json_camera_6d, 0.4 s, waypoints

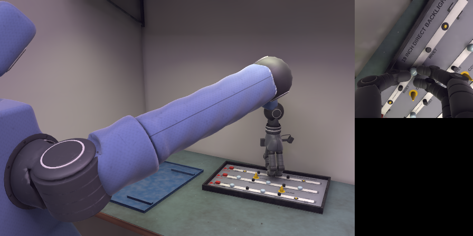R 388 228 1460, 4 97 25, 5 25 -97, 7, tips 0 -17 159, 15 15 161, -15 9 159. Base. Camera 635, -3 -97 -26
{"arm": {"position": [0.388, 0.228, 1.460], "rotation": [0.998, -0.048, 0.038, 0.049, 0.251, -0.967], "gripper": 0.007, "thumb": [0.000, -0.017, 0.159], "index": [0.015, 0.015, 0.161], "middle": [-0.015, 0.009, 0.159]}, "base": [0.000, 0.000, 0.000]}

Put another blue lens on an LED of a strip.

{"arm": {"position": [0.389, 0.233, 1.462], "rotation": [0.998, -0.048, 0.038, 0.049, 0.251, -0.967], "gripper": 0.003, "thumb": [0.000, -0.015, 0.158], "index": [0.015, 0.012, 0.159], "middle": [-0.015, 0.010, 0.159]}, "base": [0.000, 0.000, 0.000]}
